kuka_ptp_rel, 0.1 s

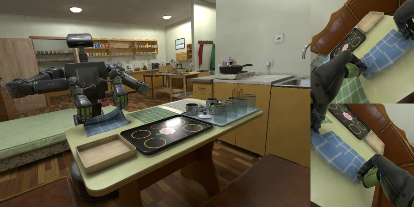R joints 78 38 -85 112 46 -75 67, 502 -88 58, 1 -1 -100, 98 20 1, 0, tips 15 32 124, 21 47 124, 5 47 126, -13 47 121, -27 49 109. L joints 54 31 -51 117 35 -100 55, 484 106 86, -1 0 -100, -100 7 1, 0, tips 15 -44 125, 23 -53 127, 3 -48 126, -12 -46 122, -28 -49 110. Torso joints 291. Base. Camera 1454 -180 328, -85 47 -23, 50 86 -7

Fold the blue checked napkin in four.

R: PTP_REL {A1 -0.09, A2 -0.49, A3 0.02, A4 -1.14, A5 0.01, A6 0.45, A7 -0.50}
R: GRIP(0.0)
L: PTP_REL {A1 -0.22, A2 -0.08, A3 -0.02, A4 -1.06, A5 -0.32, A6 1.05, A7 -0.33}
